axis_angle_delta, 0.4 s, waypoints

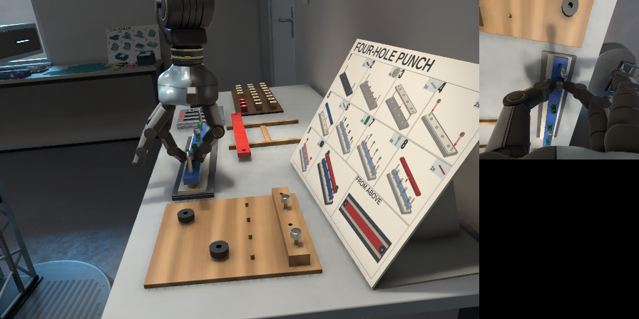R 621 -121 84, -10 -2 -100, -98 -17 10, 11, tips 0 -18 176, 30 101 174, 0 17 178, -30 100 174. Base. Camera 768 -801 360, -7 91 -40, 100 4 -8

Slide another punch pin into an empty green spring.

position: 0.0 0.0 -0.1; gripper: 1.9; thumb: 0.0 -0.5 0.0; index: 0.0 0.0 0.0; middle: 0.0 0.5 0.0; ring: 0.0 0.0 0.0
base: 0.0 0.0 0.0
